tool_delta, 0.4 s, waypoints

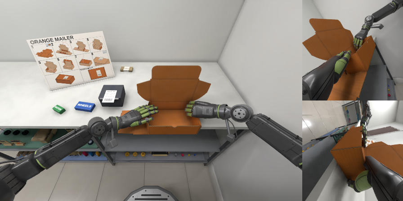R 216 514 392, -11 77 63, -99 -14 0, 17, tips 15 31 124, 21 63 125, 4 63 125, -13 63 121, -27 65 109. L -32 534 326, 52 84 15, -69 52 -50, 27, tips 49 -106 74, 27 -143 97, 5 -153 102, -17 -146 96, -40 -123 85. Base. Head 0 47. Camera 1337, 0 73 68, 100 0 0

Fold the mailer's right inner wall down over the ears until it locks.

R505497506500499499499t500500500i500499500m501500500r500498500l499501500 L500504505499499501503t504503503i500500500m500499500r500502501l500500500 B500500500
